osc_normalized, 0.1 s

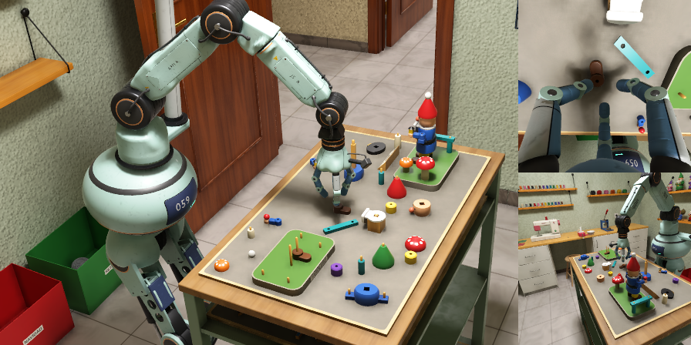R 511 121 72, 0 -1 -100, -47 -89 1, 40, tips 0 -28 147, 24 15 147, -24 14 147. Base. Camera 1229 -1314 1126, -47 71 -52, 86 51 -9

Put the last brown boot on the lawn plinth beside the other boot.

[-0.003, 0.023, -0.028, 0.000, 0.000, 0.000, 0.44, 0.000, 0.000, 0.000, 0.000, 0.000, 0.000, 0.000, 0.000, 0.000, 0.000, 0.000, 0.000]
